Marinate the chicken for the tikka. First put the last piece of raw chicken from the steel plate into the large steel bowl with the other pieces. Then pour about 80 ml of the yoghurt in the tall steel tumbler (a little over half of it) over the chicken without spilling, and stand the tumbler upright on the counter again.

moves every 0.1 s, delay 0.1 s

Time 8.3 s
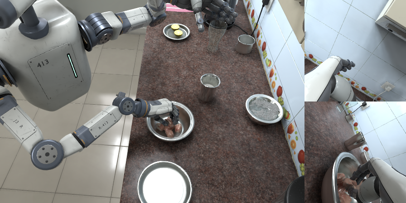C552 R514686373544588484577472558013t515531624i522560626m504559625r488553622l472555609e426650319 L544595397547539421413504450096t515512623i521394624m504394625r487393622l472396602e499631465

R500500500t500503500i499499500m500501500r500503500l499503501 Lt500496501i500505501m500505500r500505500l500503502
R500501500t500492501i500510501m500512501r499512501l498514503
Rt500480500i500519500m500523500r500524501l499527502 Li500505501m500505500r500505500l500503502
Rt500477499i500523499m500519500r500526500l501525500 L501501500t500495501m500500501r500503500l500503501
Rt500483499i500518499m500514499l501516498 L504508501500502500500t500491502i500504501m500501500
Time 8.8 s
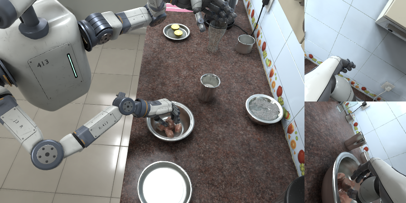C552 R514687373544588484577472558039t515519625i521573626m504574626r487569623l470575612e426650319 L544595397547539421413504450093t515508624i521400625m504399625r488399622l472399604e499631465

R500498500m500509499r501511499l503507498 L509518502501503499500t500497501i500501500
R500489499m500506500r500508499l501506498 L516528504501505499500t500495501i500503501m500503500
R500477498500501500500 L520535505501506499500t500492501i500504501m500503500
R501466493501503500500 L522541507501507499500t500491501m500503500
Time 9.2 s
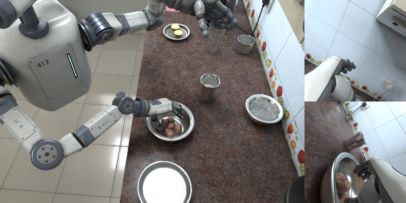C552 R514683373544588484577472557064t515507624i521586625m504586625r488586622l474584611e426648318 L549604398543539418410505456085t515502626i521403626m504400626r488400622l472401605e493643467

R502459487502504499500 L522545508501508499500e471531503
R503458476502506499500 L521547510501508500500t500510498i500495499m500499500l501502501e470526503
R503462467502509499500 L518546513501508500500t500511498e473521501
R503469458503511498500 L514547516501508500500e474518501
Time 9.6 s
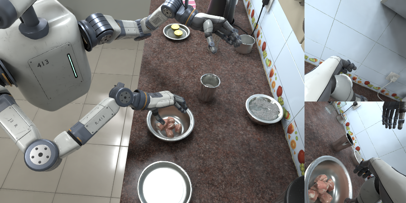C552 R515666365544588483581470551064t515507624i521586625m504587626r487588622l474584611e426639313 L558624402533540415406507467082t515499626i521403627m504402625r488400622l472402605e480655468

R503477455504511498500 L510546518501508501500i500499499
R503480452504512498500 L506545521501508501500
R502480452504512498500 L503545524501508501500
R501478457503511498500 L499544526501508501500
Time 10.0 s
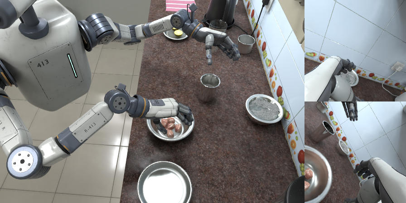C552 R516656345543588480587465534064t515507624i521586625m504587626r487588622l474584611e420636306 L562644410522541411402506479089t515505625i521401625m504401626r488400622l473403606e470661468

R500478465502509498500 L496542527501507501500
R500481475502507499500 L494542529501507502500
R500486485501505499500 L493540529500507502500
R500492492 L492538528500507502500
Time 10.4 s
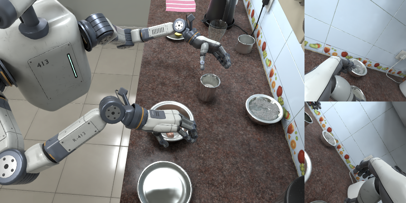C552 R516647331543588479590461522064t515507624i521586625m504587626r487588622l474584611e417632304 L560663422511542410401503489089t515505625i521401625m504401626r488400622l473403606e465665466

R500498498500501500500 L492535526500506502500
L493528521500505502500
L496520515501504501500
R500500500 L498509507
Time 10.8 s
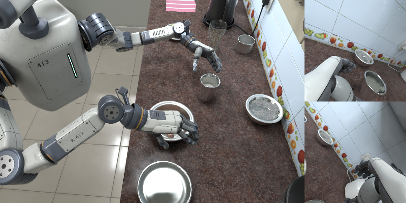C552 R516646330543588478590461520064t515507624i521586625m504587626r487588622l474584611e417632303 L556677433502542409400500498089t515505625i521401625m504401626r488400622l473403606e465666465

hold
L500500500
hold
L500501499
L501503493
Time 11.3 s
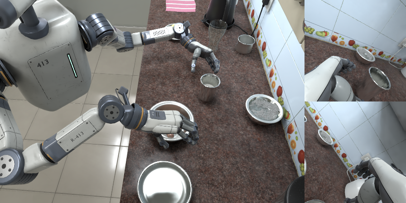C552 R516646330543588478590461520064t515507624i521586625m504587626r487588622l474584611e417632303 L556678433501542409400500499089t515505625i521401625m504401626r488400622l473403606e465666465

L503505485
L504509477
L503513471500500501500
L501513470
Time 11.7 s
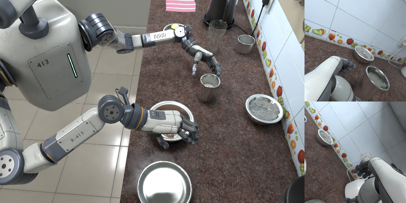C552 R516646330543588478590461520064t515507624i521586625m504587626r487588622l474584611e417632303 L557681426501542409400500499089t515505625i521401625m504401626r488400622l473403606e466668462

L500511471
L501507477
L500504484
L500502492
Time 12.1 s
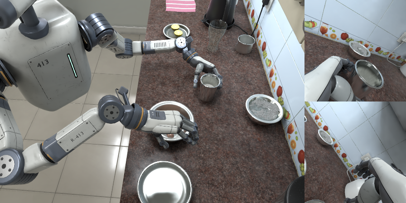C552 R516646330543588478590461520064t515507624i521586625m504587626r487588622l474584611e417632303 L557685415501542409400499499089t515505625i521401625m504401626r488400622l473403606e465671458

hold
hold
hold
Lt500488500i500512500m500511500r500512500l500521504
hold
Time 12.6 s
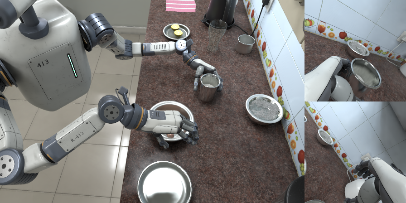C552 R516646330543588478590461520064t515507624i521586625m504587626r487588622l474584611e417632303 L557685413501542409400499499089t515505625i521401625m504401626r488400622l473403606e465671458

Li500512500m500511500r500512500l500517502
Lt500491500i500512500m500512500r500512500
Lt500489500i500512500m500512500r500512500
Lt500490500i500499500m500512500r500511500
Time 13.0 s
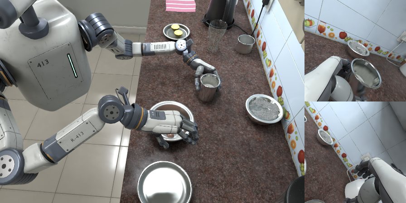C552 R516646330543588478590461520064t515507624i521586625m504587626r487588622l474584611e417632303 L557685413501542409400499499061t515492625i521417626m504416626r488417622l473424609e465671458

Lt500489499i500503499m500500499r500501500l500495500
Lt501475497i500509499m500502498r500501500
Lt501464493i499517498m500505498
Lt501467494m500508498r500505499
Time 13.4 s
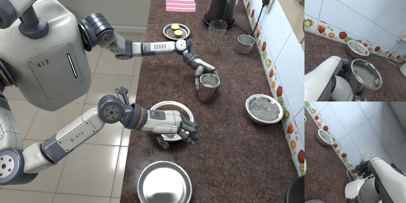C552 R516646330543588478590461520064t515507624i521586625m504587626r487588622l474584611e417632303 L557685413501542409400499499058t516490625i521417625m504417625r487419622l473420609e465671458

Lt501466492i499520497m500512498l500503500
Lt501466493i500521497
L500496500m501512498
L500488499500501499500
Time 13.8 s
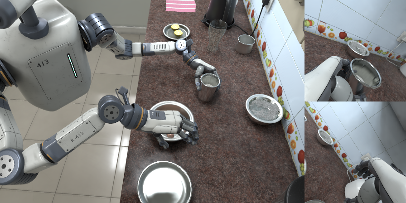C552 R516646330543588478590461520064t515507624i521586625m504587626r487588622l474584611e417632303 L557685413501542409400499499057t516490624i521417625m503417625r487419622l472422609e465671458

L498478495501502497500
L495473490503504495500
L491471484505507492500
L487473478507509489500
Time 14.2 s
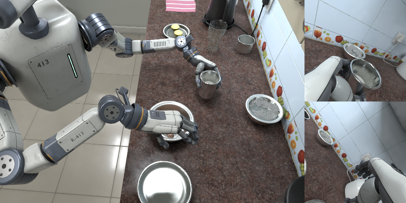C552 R516646330543588478590461520064t515507624i521586625m504587626r487588622l474584611e417632303 L556676410499545411400505503057t516490625i521418625m504417625r487419622l472422609e466669461

L484478472507511488500
L482483469507512487500e502496503
L480486468508511487500
L479488467508511487500
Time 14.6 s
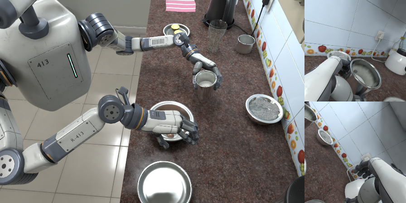C552 R516645330543588478590461520064t515507624i521586625m504587626r487588622l474584611e417632303 L548668398495556417405522521057t516490625i521418625m504417625r487419622l472422609e466668462

L478489466507512488500t502464492i499521497m500513498l500502500
L478489467507511488500
L480490471507510489500
L482490475506509490500
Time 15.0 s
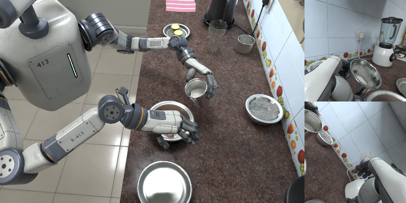C552 R516646330543588478590461520064t515507624i521586625m504587626r487588622l474584611e417632303 L539664384493567426415535539057t516490625i521418625m503418625r487420622l472424609e469667462

L486491481504507492500
L490492487503505494500
L494495493502503497500
L498498497
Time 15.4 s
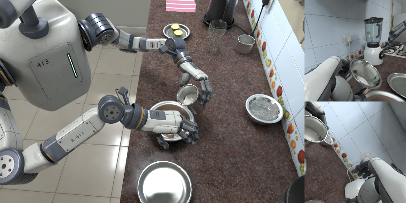C552 R516646330543588478590461520064t515507624i521586625m504587626r487588622l474584611e417632303 L533661377494572431423541549057t516490625i521418625m503418625r487420622l472424609e472665462

hold
hold
hold
hold
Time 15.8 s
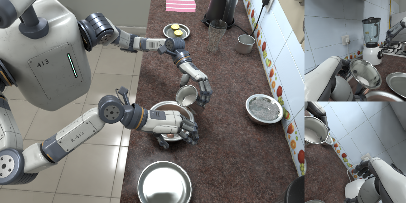C552 R516646330543588478590461520064t515507624i521586625m504587626r487588622l474584611e417632303 L533661376494572431424541550057t516490625i521418625m503418625r487420622l472424609e472665462

hold
hold
hold
L499499498501503496500
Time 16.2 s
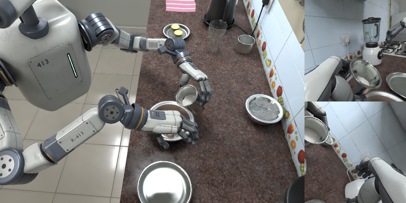C552 R516646330543588478590461520064t515507624i521586625m504587626r487588622l474584611e417632303 L533661376494572431424541550057t516490625i521418625m503418625r487420622l472424609e472665462

L498500496502505491500
L498501495503507487500
L498502495503508484500
L497502496502507483500
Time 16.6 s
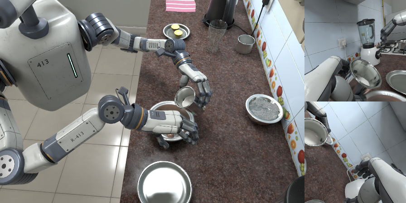C552 R516646330543588478590461520064t515507624i521586625m504587626r487588622l474584611e417632303 L533661375499575434435550557057t516490625i521418625m503418625r487420622l472424609e473665462

L497503497502506483500
L497504498502504482500
L497505499502503481500
L495506499502502481500
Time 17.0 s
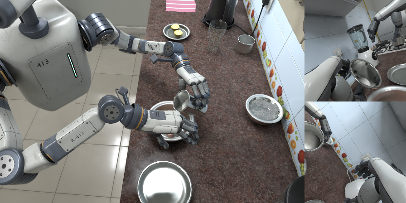C552 R516646330543588478590461520064t515507624i521586625m504587626r487588622l474584611e417632303 L532663373514575436454563563057t516490625i521418625m503418625r487420622l472424609e469668461

L495506500502501482500
L495506500502500481500
L494505500501500481500
L493502499502500481500
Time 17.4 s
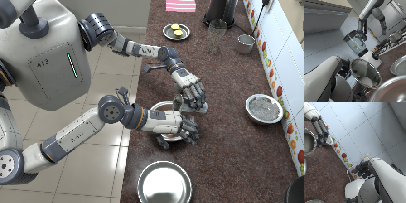C552 R516646330543588478590461520064t515507624i521586625m504587626r487588622l474584611e417632303 L531666373534570438474571566057t517490625i521418625m503418625r487420622l472424609e461670460

L493499499502500481500
L493497499502500481500
L493496500502500482500
L493495500502501484500
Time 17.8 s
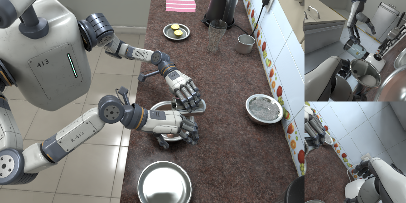C552 R516646330543588478590461520064t515507624i521586625m504587626r487588622l474584611e417632303 L529665373553560440494573568057t517490625i521418625m503418625r487420621l472424609e454671460

L493495499501501486500
L495496499501500489500
L496497500501500492500
L498498500
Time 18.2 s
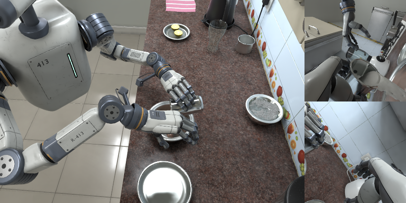C552 R516646330543588478590461520064t515507624i521586625m504587626r487588622l474584611e417632303 L527663373564550441508572569057t517490625i521418625m503418625r487420621l472424609e449672459

L500499500500500499500
hold
L500500500
hold
